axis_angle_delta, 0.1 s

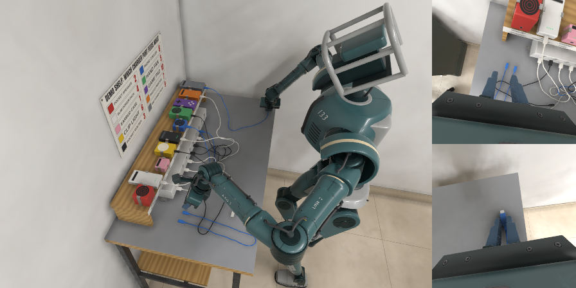R 302 -526 15, 5 -51 -86, -100 -9 0, 12. L 533 322 204, 43 0 -90, 0 -100 0, 28. Base. Camera 297 844 1060, 17 -69 -71, -97 -23 -1

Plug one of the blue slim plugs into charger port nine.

right position: 0.1 -0.1 -0.2; rotation: 0.99 -0.13 0.08 0.2; gripper: 0.0
left position: 0.1 0.0 0.0; rotation: 0.81 0.58 -0.01 0.1
base: 0.0 0.0 0.0
